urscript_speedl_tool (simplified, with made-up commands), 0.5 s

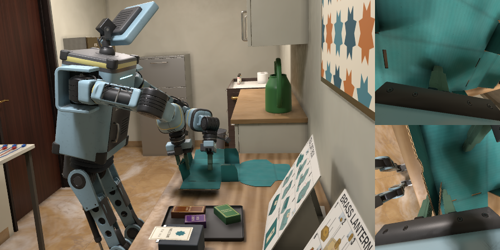R -47 561 1705, 15 99 8, 98 -13 -16, 23. L 71 596 1783, -6 93 -37, -16 -37 -91, 0. Base. Camera 612, -1 21 98, 100 6 0

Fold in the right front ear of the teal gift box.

right: speedl(in_tool([0.000, 0.001, -0.001, 0.01, 0.00, 0.00]), a=5)
right: rq_move(242)
left: speedl(in_tool([0.000, 0.000, 0.000, 0.00, 0.00, 0.00]), a=5)
left: rq_move(254)
set_base([0.000, 0.000, 0.000])
